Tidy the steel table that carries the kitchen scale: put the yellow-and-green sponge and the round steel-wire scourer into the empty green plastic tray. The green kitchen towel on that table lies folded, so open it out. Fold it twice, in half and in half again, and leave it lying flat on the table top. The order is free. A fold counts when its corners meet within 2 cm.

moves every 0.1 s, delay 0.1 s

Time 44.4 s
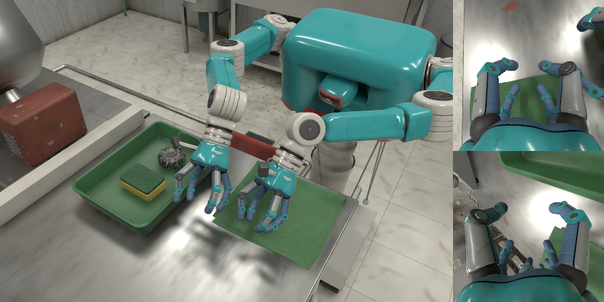C541 R485650382472573437586548518086t500450623i549500623m500549624r451500623e501623487 L514656373453571447414450509047t500531623i531500623m500470623r469500623e611619415

R498512497499500500500 L499508497500497500500
R498515496 L498510496500496500500
R498513497499500501500 L498507496500497500500
R500506499 L499503499
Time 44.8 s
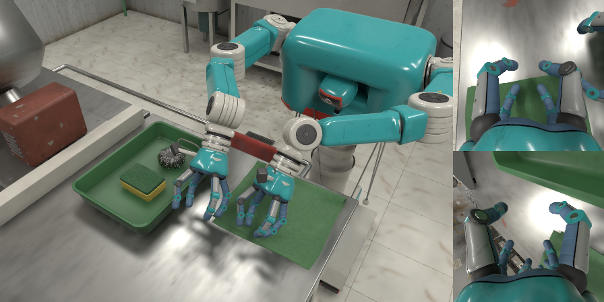C541 R484655381472572437586548518086t500450623i549500623m500549624r451500623e502626487 L514659371455571445414450506047t500531623i531500623m500470623r469500623e609621415

L500500500
R500499501
R500499501
L500499501
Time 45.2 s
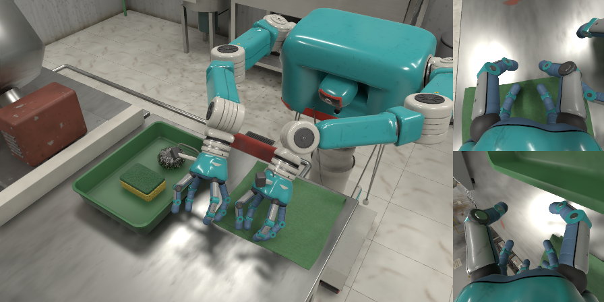C541 R484657380472572436585549518086t500450623i549500623m500549624r451500623e501627486 L513661371456571445414450505047t500531623i531500623m500470623r469500623e608622416

R501502501 L500502501
R501506501 L501506501
R500508501 L501508501
R500507501 L501507500
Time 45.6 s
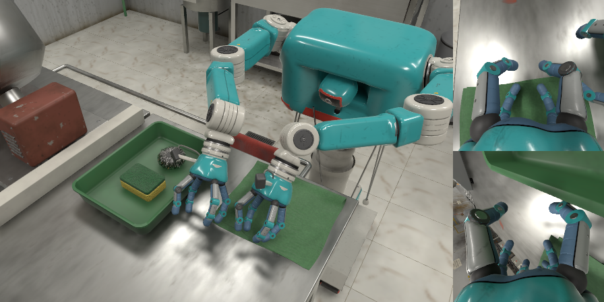C541 R484658380472572436585549518086t500450623i549500623m500549624r451500623e501628487 L513662371456571445414450505047t500531623i531500623m500470623r469500623e608623416

hold
L500503500
R500502500 Lm500498500
Ri502500500m500502499 Lm500497501r498500501
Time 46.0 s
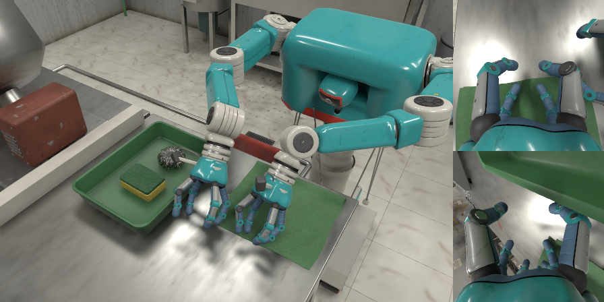C541 R484660381472572436585549518085t500450623i549500623m500548624r451500623e501629487 L513664371455570445414450505046t500531623i531500623m500471623r471500623e608623416

Rm500503499 Lt500496500i496500500m500502501r502500501
L502502500t500495500i495500500m500503501r503500501
R500502500 L503502500t500495500m500504500r504500500
Ri503500500m500503500 L503502500t500495500i495500500m500504500r504500500
